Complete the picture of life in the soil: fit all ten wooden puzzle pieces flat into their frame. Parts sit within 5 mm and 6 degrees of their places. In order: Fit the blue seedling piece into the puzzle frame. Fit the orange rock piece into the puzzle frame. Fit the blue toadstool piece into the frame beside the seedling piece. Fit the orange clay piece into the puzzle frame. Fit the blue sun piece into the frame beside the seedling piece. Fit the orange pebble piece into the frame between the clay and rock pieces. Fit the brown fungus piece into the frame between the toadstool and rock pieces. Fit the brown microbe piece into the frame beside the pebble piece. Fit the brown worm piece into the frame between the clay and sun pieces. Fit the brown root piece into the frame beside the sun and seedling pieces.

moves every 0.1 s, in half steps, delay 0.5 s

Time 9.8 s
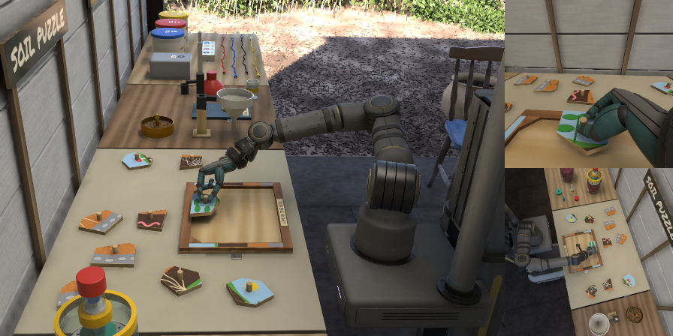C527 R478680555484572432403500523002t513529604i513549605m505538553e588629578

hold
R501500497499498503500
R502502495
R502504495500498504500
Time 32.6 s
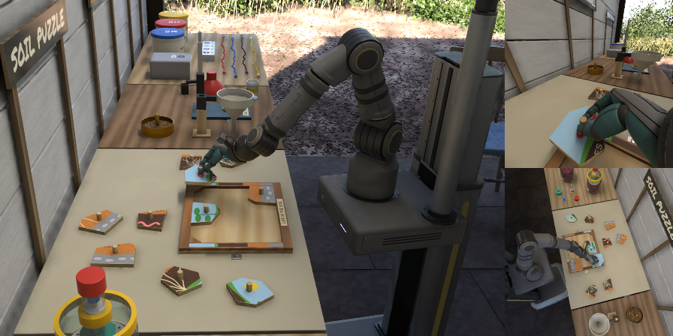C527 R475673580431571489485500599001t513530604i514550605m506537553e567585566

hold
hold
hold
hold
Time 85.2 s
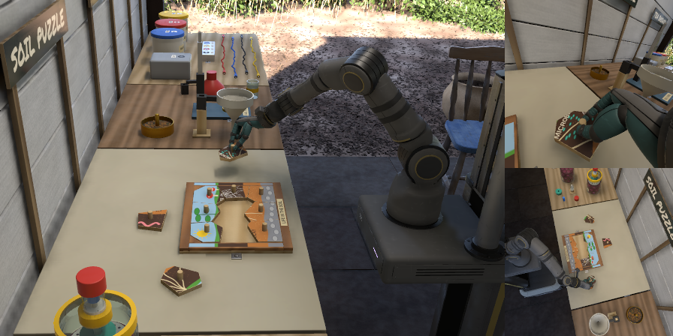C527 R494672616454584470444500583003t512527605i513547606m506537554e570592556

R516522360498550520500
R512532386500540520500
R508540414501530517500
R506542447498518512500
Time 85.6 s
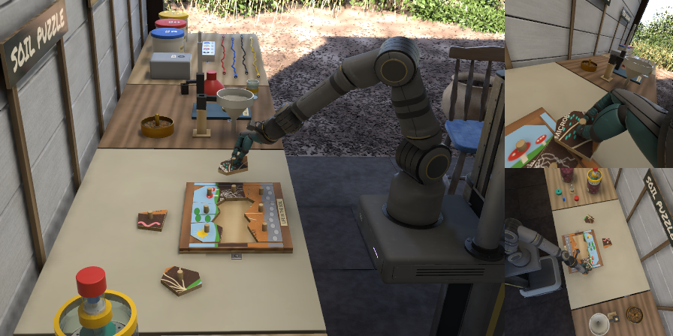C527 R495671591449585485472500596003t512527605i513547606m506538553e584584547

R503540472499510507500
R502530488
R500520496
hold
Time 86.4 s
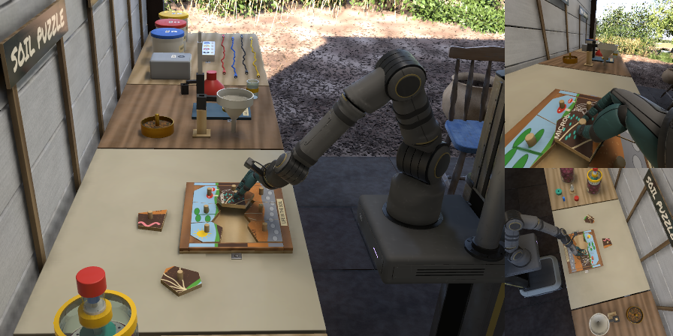C527 R498679563435576505507500600003t512527605i513547606m506538553e582588533

hold
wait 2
R499500503
hold
Rt502510497i501491497
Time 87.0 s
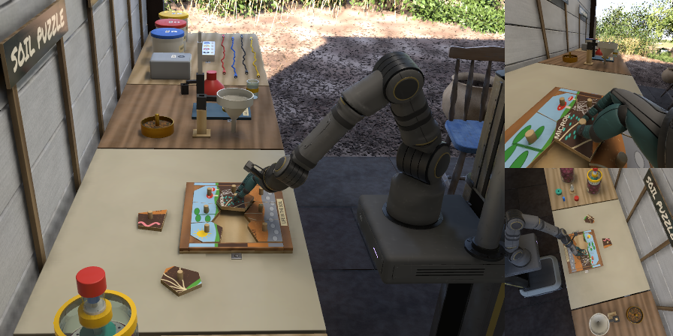C527 R498681562435576505508500600003t512527605i513547606m506538553e581589532

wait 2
R498502501500506500500
R499506503500512500500
R499510503
R499514503500508500500
R501516502
R501516502
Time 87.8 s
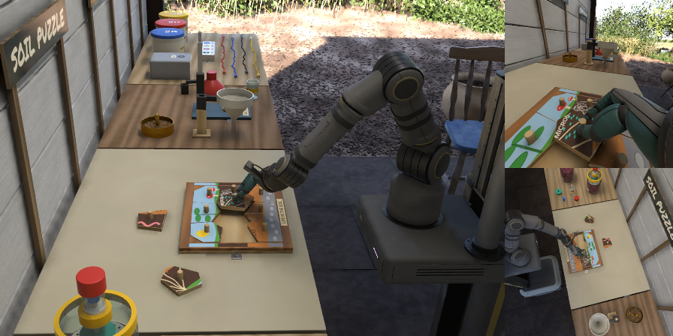C527 R498681563435576505508500600003t513527604i513547606m506538553e581589532

R499514503
Rt501507498i501493497
R500506504t500502499i500497499
Rt500499500i500501500
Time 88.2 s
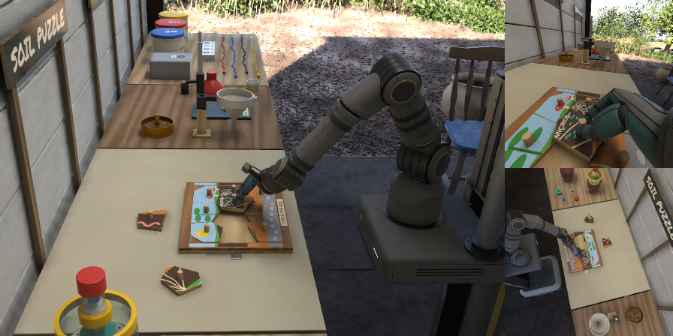C527 R498682563435576508513500599003t513527604i513547606m506538553e579590531

Rt500499500i500501500
Rt500499500i500502500
Rt500498500i499503500
Rt500495500i499507500m500500501
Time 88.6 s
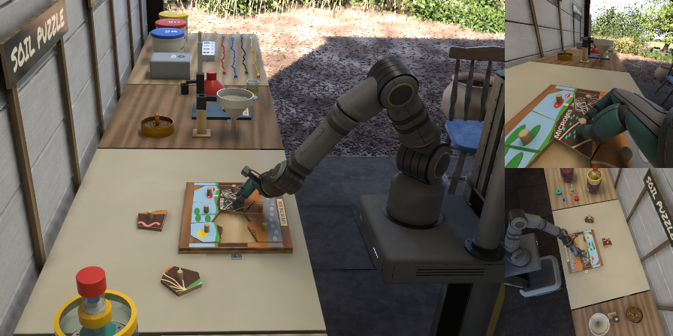C527 R498684563435576508513500599003t513527604i513547606m506538553e578591530

Rt500492500i499510500m500499504
Rt500495500m500499503
R498500501t500499500m500499506
hold
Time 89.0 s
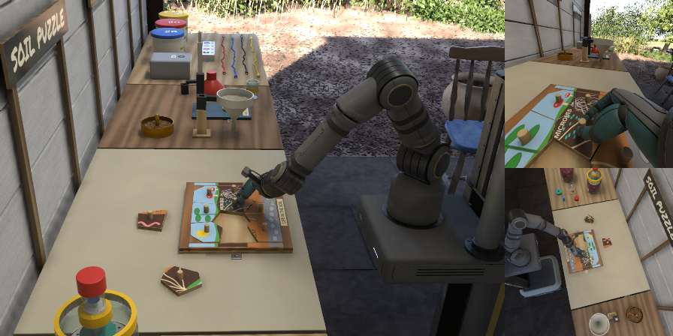C527 R498685563435576508513500599006t513525605i513549606m506538553e577592530

R498498501i500500499m500501503
R498486501t500501500m500500502
R494472501499498498500
R478454501499496492500m499500502
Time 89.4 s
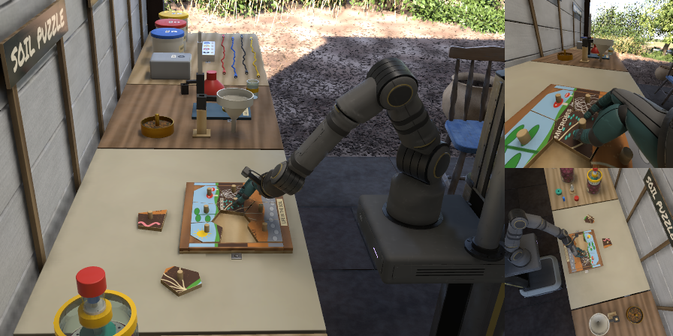C527 R498685563435576508513500599016t513519605i512558606m506537556e577592530

R456444499498490486500
R418448496498474479500
R387460495499456477500m500500501
R365476495500436480500
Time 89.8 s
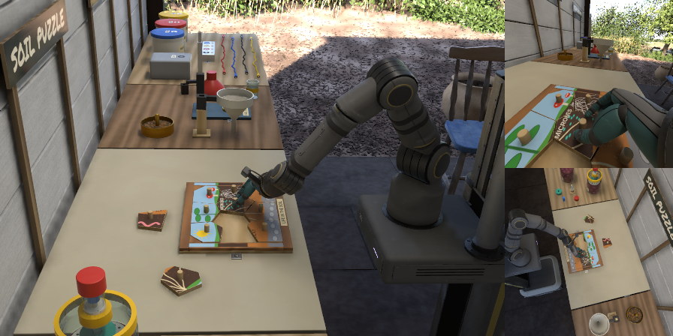C527 R498685563435576508513500599016t513520605i512559605m506537560e577592530

R357486497502418490500
R362494499499404503500
R374502500495400513500
R400504502492410517500
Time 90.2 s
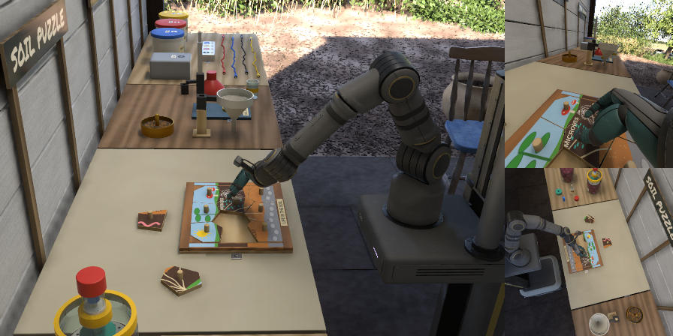C527 R492677563440580505508500600015t513520605i512559605m505536562e578589534

R425508502490426517500
R444510500489438516500e469532625
R455518498490446511500e480548659
R461512500490454511500
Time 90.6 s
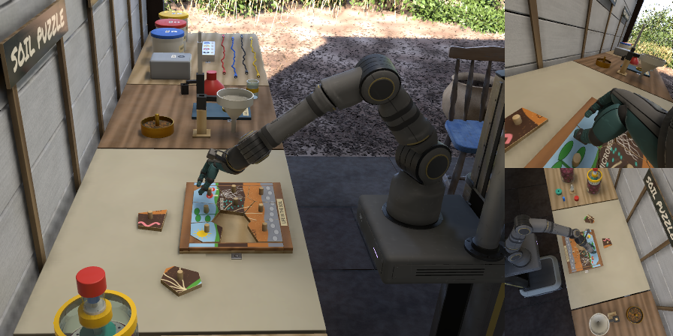C527 R471675561449584484471501596015t513520605i512559605m505536562e570593540

R465498504488462512500
R471488508488472512500
R477488512490480511500
R487492510
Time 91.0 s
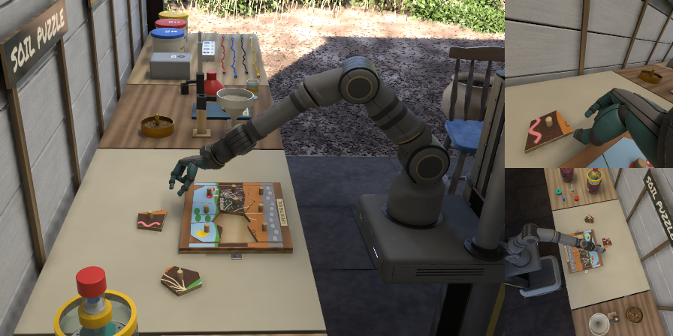C527 R458677560456580459433501574015t513520605i512559605m505536562e563598553

hold
hold
hold
R500502500
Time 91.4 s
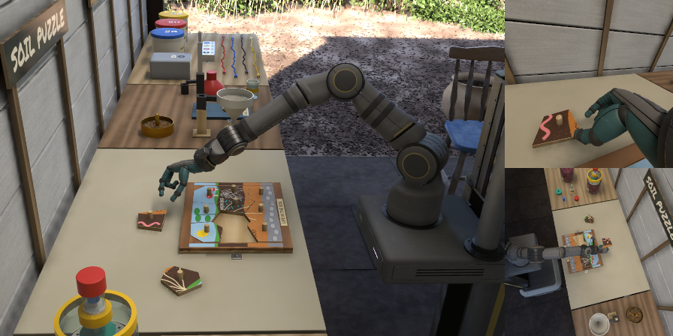C527 R453679559463576446418501558015t513520605i512559605m505536562e562609580

hold
hold
hold
hold
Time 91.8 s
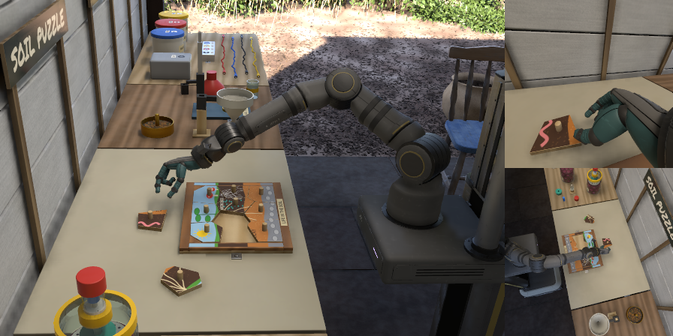C527 R451678560464573442416500554015t513520605i512559605m505536562e563615587

hold
hold
R501500497
hold
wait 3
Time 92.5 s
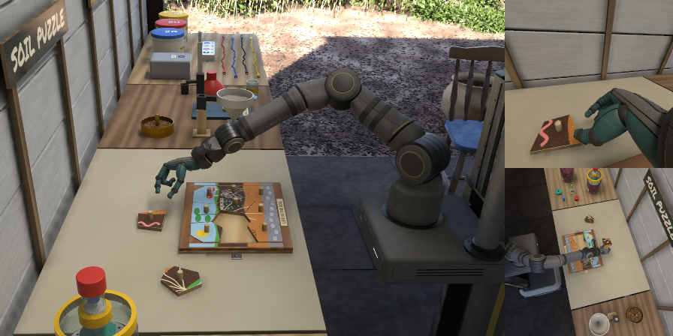C527 R451678560464573442416500554015t513520605i512559605m505536562e563616587

R489508485
R479518466
R466530447500498500500
R460536439
R465532445
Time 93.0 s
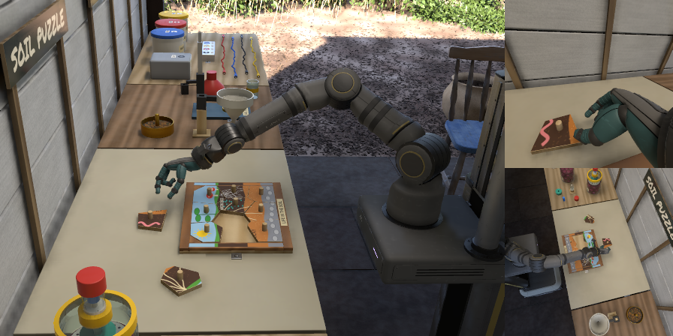C527 R451679560464573442416500553015t513520605i512559605m505536562e563615587

R473526457t500503500i500498500
R484518474t500505500i500496500
R493514488t500505500
Rt500505500i500496500
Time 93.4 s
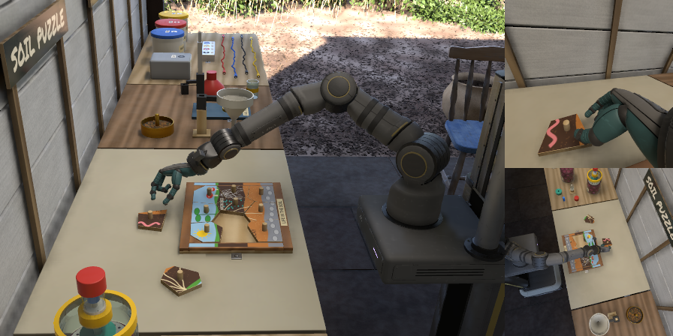C527 R448682554464573442415500553015t513520605i512559605m505536562e559617584

Rt500505500i500496500
Rt500505500i501496500
Rt500505500i501496500
Rt500505500i501496500
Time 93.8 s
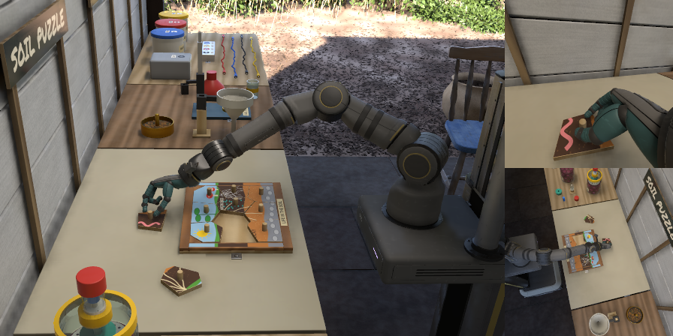C527 R444686548464573442415500553011t513523605i513557605m505536562e554621578

Rt500501500i500499500
Rt500504498i500496498m500500499
Rt501508497i501492497m500500497
hold
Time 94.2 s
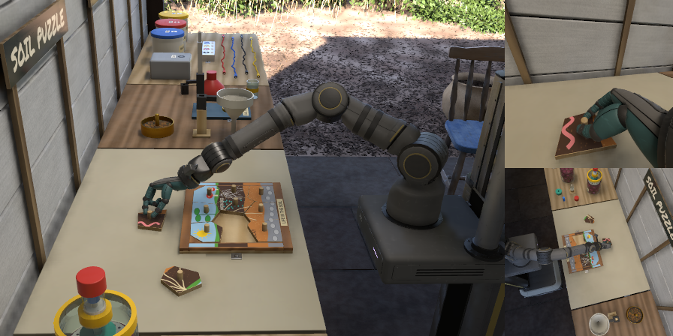C527 R444687548464573442415500553003t513529605i513552605m505536562e554621577

R500490500m500500497
R501478502m500500497
R504458500502504499500
R512444497504508498500m500500497
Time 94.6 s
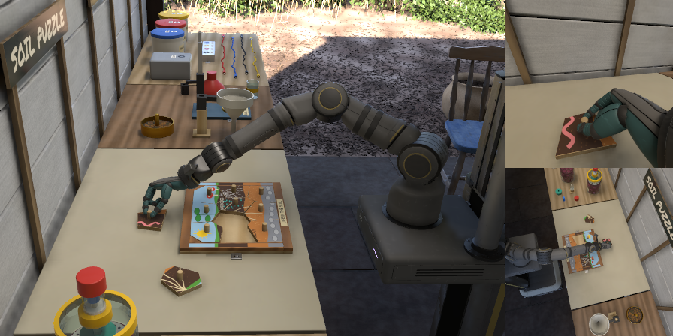C527 R444687548464573442415500553001t513530605i513551605m505536562e554621577

R529438487508522494500
R550438480511536491500
R572446475514554487500m500500498
R588454473514566487500
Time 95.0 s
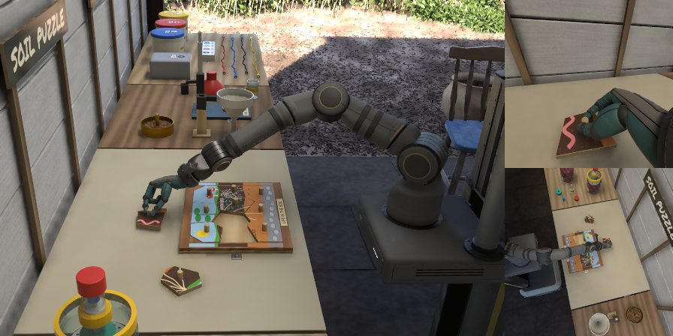C527 R444685548464573442415500553000t513531604i514551605m505537558e554621577

R600466470512576488500
R606476467510580489500m500501498
R609484466507582491500
R610492463504582494500
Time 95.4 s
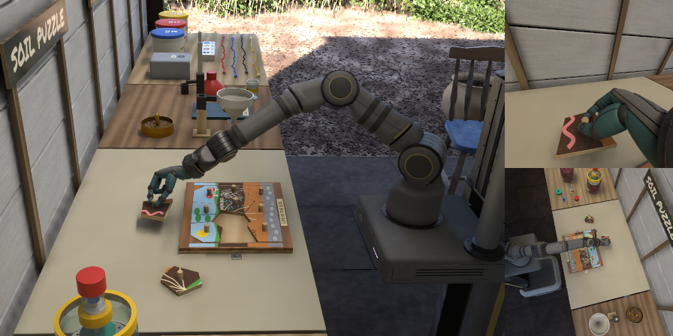C527 R448677546461577449422501562000t513531604i514551605m505537556e557610571

R612496462502582499500
R611502460501582502500
R611506460501582508500
R608510462503580512500
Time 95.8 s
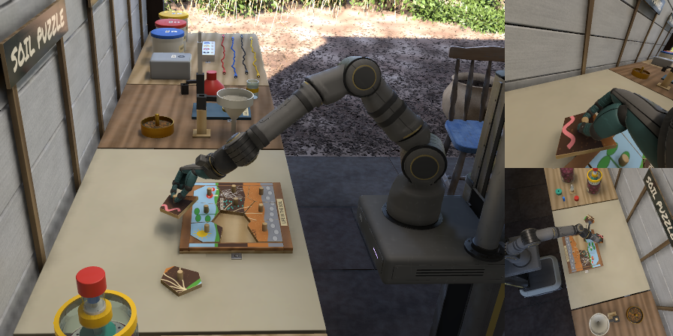C527 R463671542450582472451501587001t513531604i514551605m505537554e565597557

R601514463505576515500
R592522467505568517500
R575532472505556515500
R558542479506544513500
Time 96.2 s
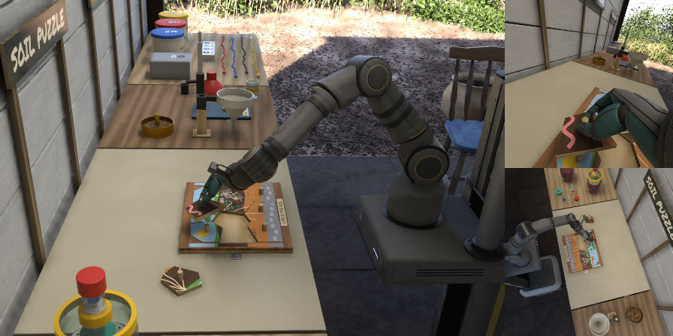C527 R479671537443582495493501600001t513531604i514551605m505538553e568594549

R536544487504528509500
R519540494e475528487
R510530498
R504520500500504500500
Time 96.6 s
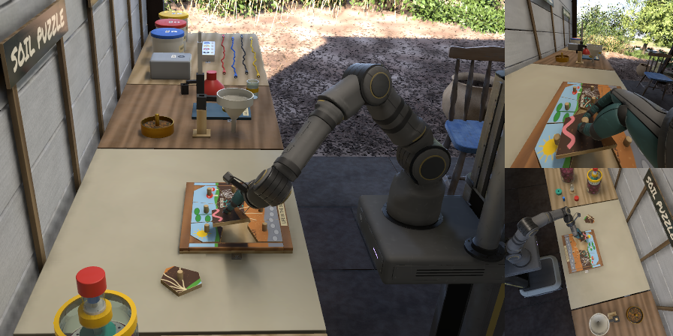C527 R494673532439577520531500595001t513531604i514551605m505538553e567596541

hold
hold
hold
hold
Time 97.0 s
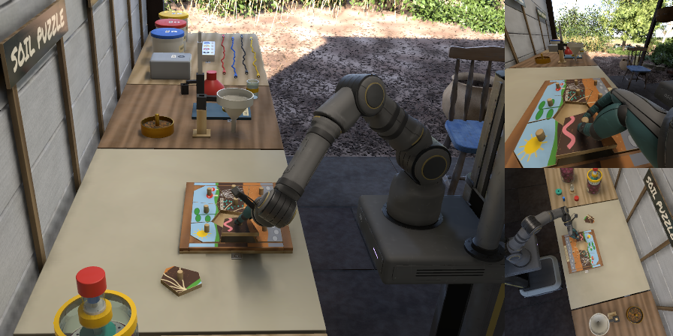C527 R500679530439573531546500589001t513531604i514551605m505538553e563601536

hold
hold
hold
R499498503
hold
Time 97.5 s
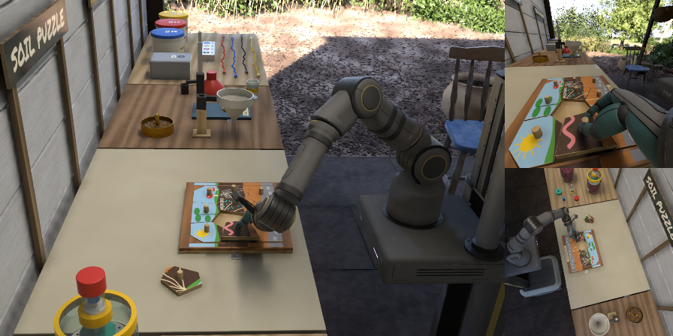C527 R501681530439573532547500588001t513531604i514551605m505538553e562602536

hold
R497500503499498498500
R494502502497498499500
R493502503
R494504502497498499500
R496508502
R498512501
R498514501
R498514501
R500512500
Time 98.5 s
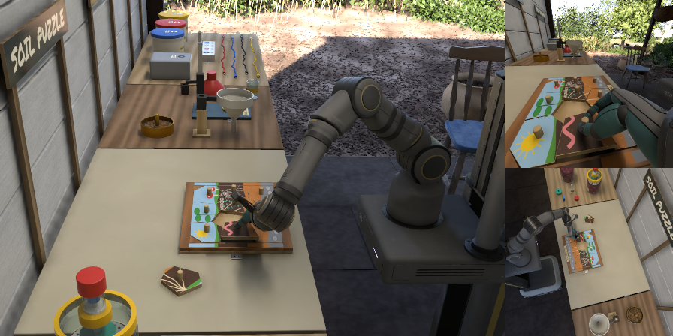C527 R500681530440573531546501589001t513531604i514551605m505538553e561602537

R500508500t501506498i500495499
R500506500t500502500i500498500
Rt500499500i500501500
Rt500498500
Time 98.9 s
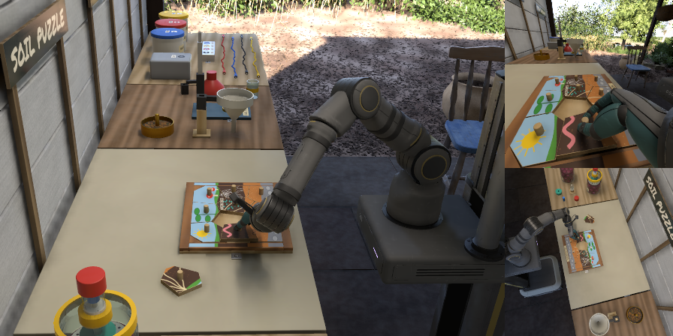C527 R499683530440574530546501589001t513531604i514551605m505538553e561603537

Rt500498500i500502500
Rt500497500i500502500
R501500502t500493500i500506500m500500501
Rt500492500m500500502
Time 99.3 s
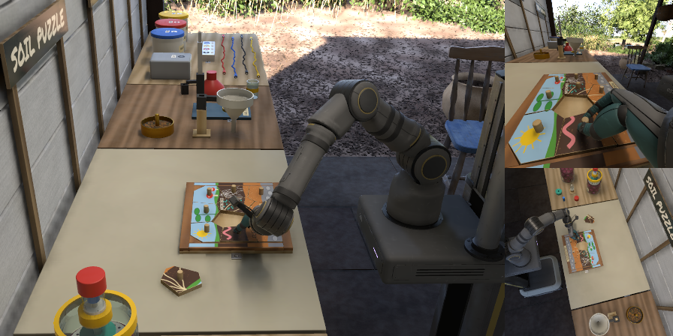C527 R499685530440574530546501589002t513531604i513551605m505538553e560604536

Rm500498506
Rm500498506
R498494501m500499506
R498484501i499500500m500501504
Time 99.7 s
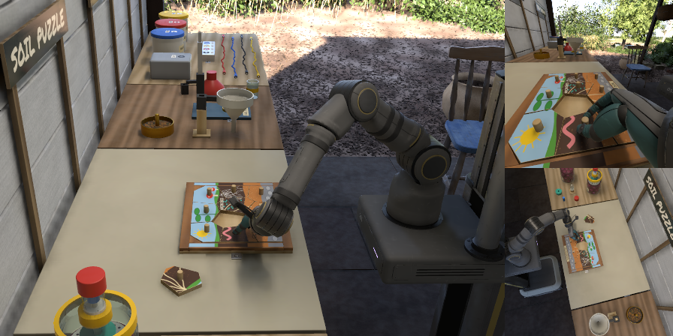C527 R499685530440574530546501589006t513527605i513554605m505538553e560604536

R497470499500492500500
R489456496500476500500
R480452489500456500500m500500501
R469458483500434500500
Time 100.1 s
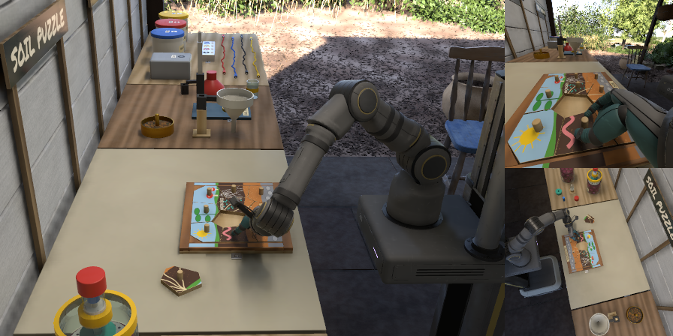C527 R500685530440574530546501589014t513521605i513558605m505536559e560604536

R457468477500414500500
R450478469500398500500
R444484467500388500500
R441490465500384500500
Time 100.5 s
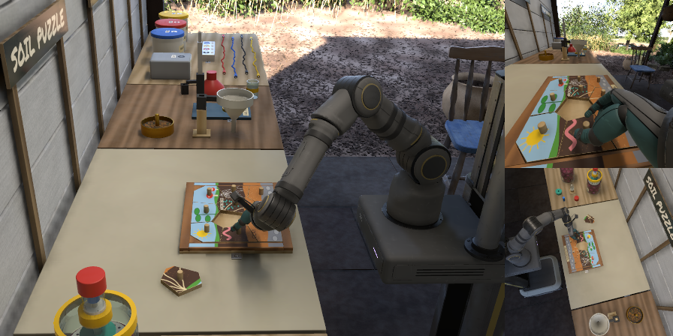C527 R499680529438574526540501592015t513520605i512559605m505537562e562602537

R438494463502382499500
R438496462502382499500
R438498462502380499500
R439504461501380497500
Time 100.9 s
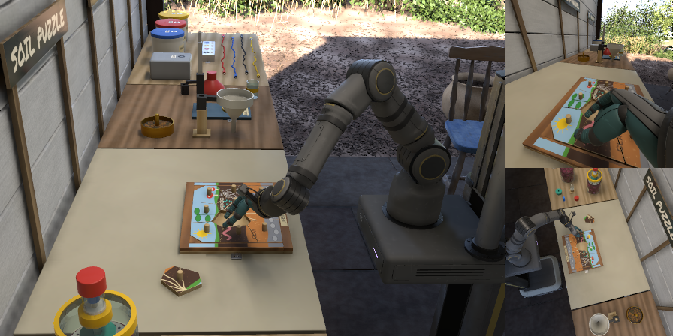C527 R491675524432574496496501600015t513520605i512559605m505536562e569594541

R439508461501380497500
R438508462501382497500
R433504466500386500500
R432498473499394503500e411642591
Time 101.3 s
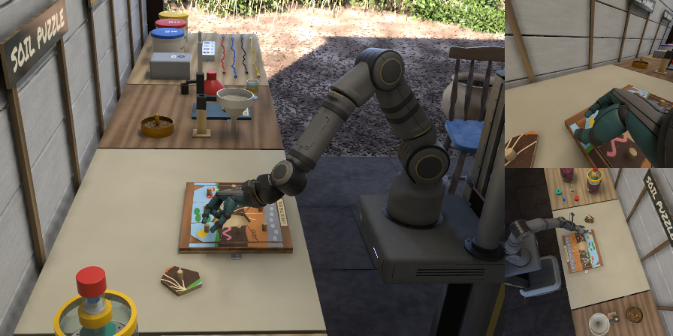C527 R482674517447574458438500579015t513520605i512559605m505536562e574590548

R436500478497406503500
R446506482497422503500
R460512483496438502500
R476516489498458501500
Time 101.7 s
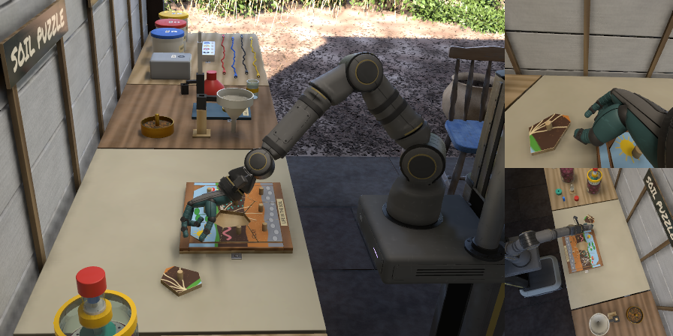C527 R474676508485575435403502525015t513520605i512559605m505536562e566596561

R486516493498474501500
R495512498
hold
hold
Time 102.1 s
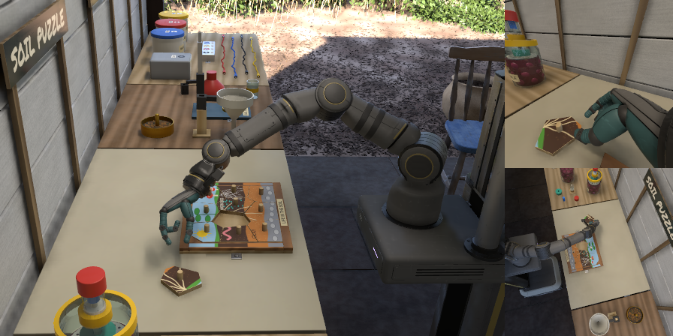C527 R465676503517575436403501476015t513520605i512559605m505536562e553617570

R500500500
hold
hold
hold
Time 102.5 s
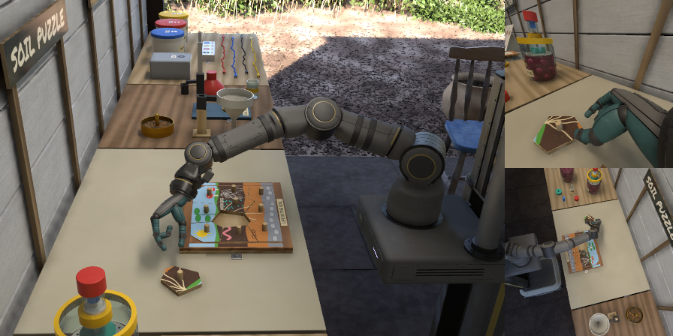C527 R463678502526574438408500461015t513520605i512559605m505536562e548628566

R507510482
R515520463
R524532444
R527536436
R525532441
R520526454t500503500i500498500
R512518473t500505500i500496500
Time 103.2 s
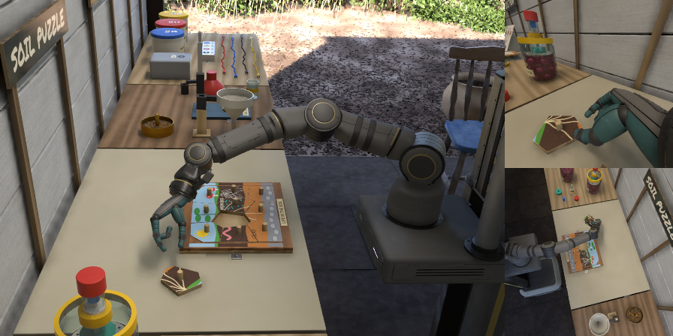C527 R463679502526574438408500461015t513520605i512559605m505536562e547628566

R507514486t500505500i500495500
Rt500505500i500495500
Rt500504500i501495500
Rt500504500i501495500
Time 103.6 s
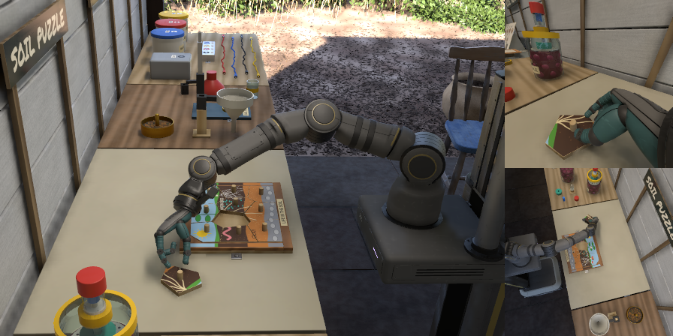C527 R467684493526574438408500461015t513520605i512559605m505536562e547628564

Rt500505500i501495500
Rt500505500i500495500
Rt500503499i500497499
Rt500506497i501494497m500500498
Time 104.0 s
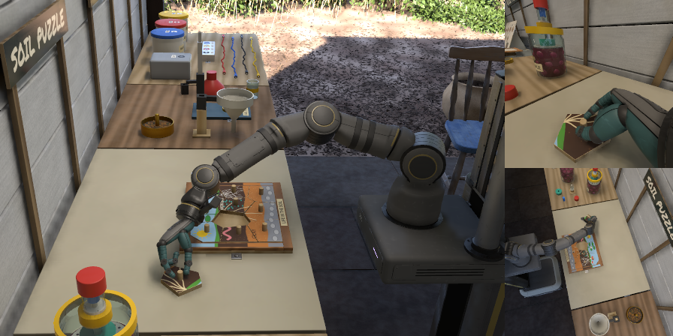C527 R468686489526574438408500461007t513525605i513554605m505536562e546629563

Rt500508497i501492497m500500497
Rt500509497i501492497
R501488502t501508498m500500497
R501476502
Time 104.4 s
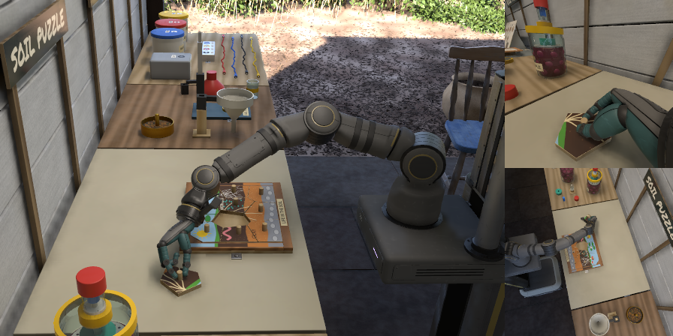C527 R468687489526574438408500461002t513529605i513550606m505536562e546629563

R502458506500504500500m500500497
R505444511502512499500
R510438524500528500500
R519442538500542500500m500500497
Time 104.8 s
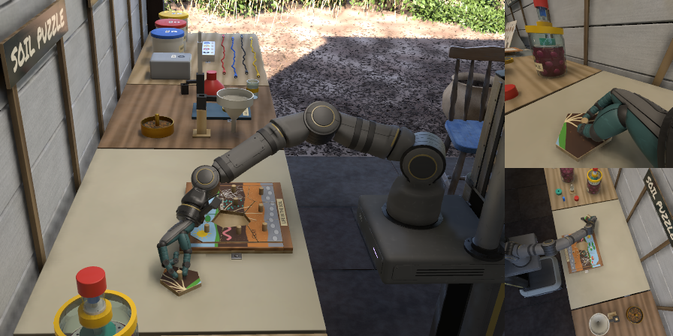C527 R468687489526574438408500461001t512529604i513549605m505537560e546629563

R529454551500560500500
R534466559500572500500
R539476566502580499500
R541484569502582499500m500501499
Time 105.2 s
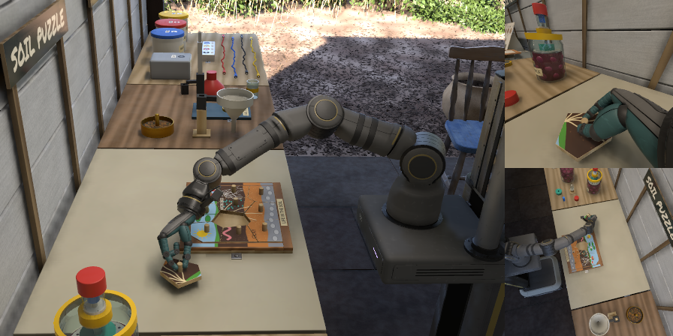C527 R469681490524574438407500464001t513529604i513549605m506537557e548625563

R539490570502584499500
R537490571500586500500
R537488569498586501500
R535484570499586503500e571454406
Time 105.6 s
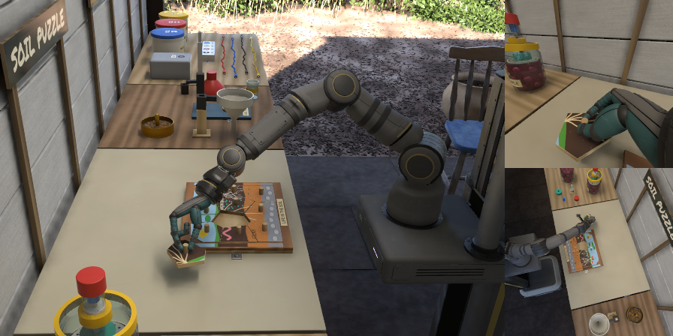C527 R472673496504574433400500495001t513529604i513549605m506537554e556609567

R534486568501586502500e555472430
R536494567502586499500
R539500564501586497500
R539504559501586497500
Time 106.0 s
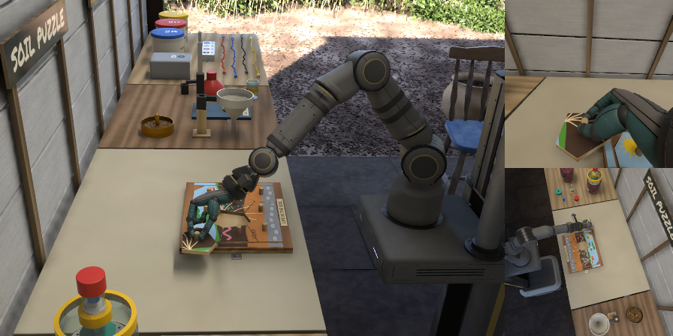C527 R477673507475575438408501538002t513529604i513549605m506538553e569593556

R538506558501586497500
R537506556501586497500
R535508555501586497500
R532508554501584497500
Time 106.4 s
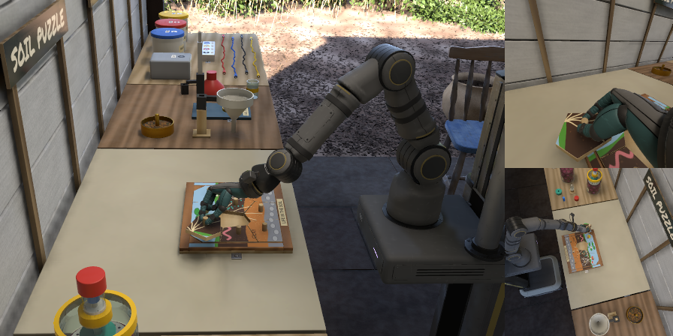C527 R481670518449574455434500575002t513529604i513549605m506538553e579587544

R531510552501584497500
R529512551501584497500
R526514550499580498500
R523520547499574498500
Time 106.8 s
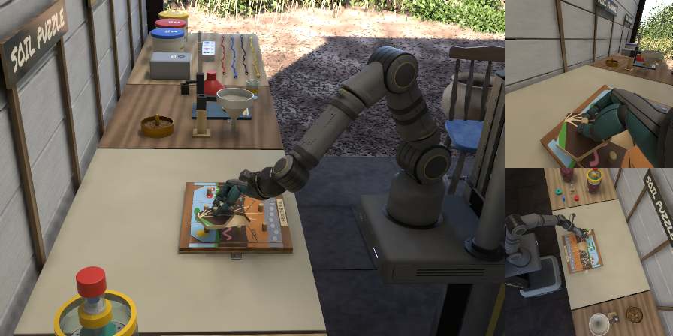C527 R487671529435574483475500597002t513529604i513549605m506538553e579587541

R518528542500560500500
R514536533502548499500
R510538522502532499500
R506536513
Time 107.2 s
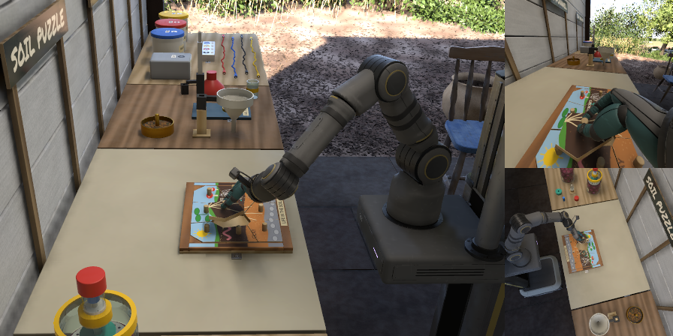C527 R491672538434574513520500598002t513529604i513549605m506538553e574591537

R503526507500508500500
R502518504
hold
hold
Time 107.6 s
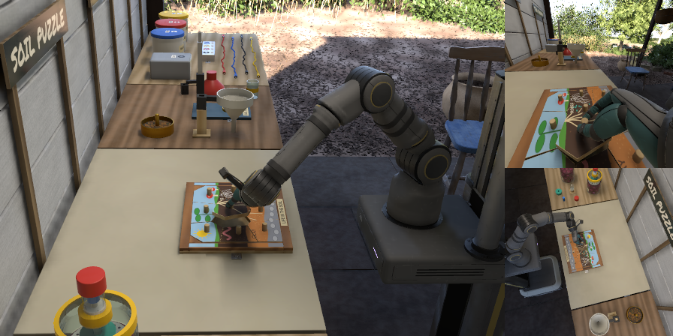C527 R495676545442574533550500587002t513529604i513549605m506538553e567597535

hold
hold
hold
R496504502496502502500t502509497i501493498m500500499
